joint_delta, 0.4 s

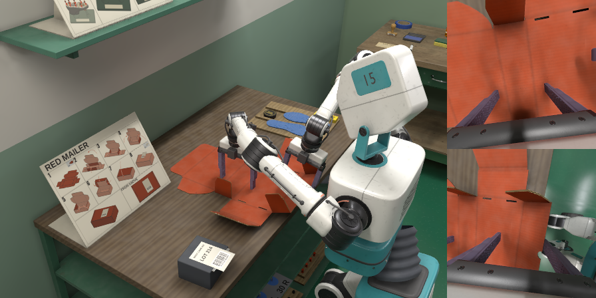R joints 139 26 -118 132 -69 62 2, 330 -94 51, 20 0 -98, -98 0 -20, 112. L joints 112 -7 -124 52 131 -78 138, 543 -24 16, -1 -1 -100, -100 -1 1, 124. Torso joints 199. Base. Camera -224 1209 1106, 47 -69 -55, -83 -56 0

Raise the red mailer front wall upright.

R497510510428547542421464 L500503494525491522508502 B500500500
